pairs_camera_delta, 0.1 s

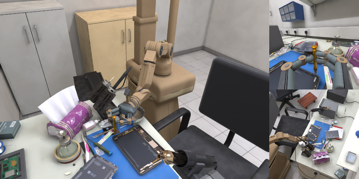R -76 124 705, -49 47 -73, -87 -27 41, 2, tips 0 -7 107, 10 9 110, -10 9 110. Camera 1337, 0 -83 -55

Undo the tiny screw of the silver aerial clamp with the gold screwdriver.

position x=+0 y=+1 z=+1 rotation rx=+0.3 ry=-5.8 rz=-3.9 grip=-2 thumb thumb_x=+0 thumb_y=+15 thumb_z=-17 index index_x=+0 index_y=-11 index_z=-5 middle middle_x=+0 middle_y=-12 middle_z=-6
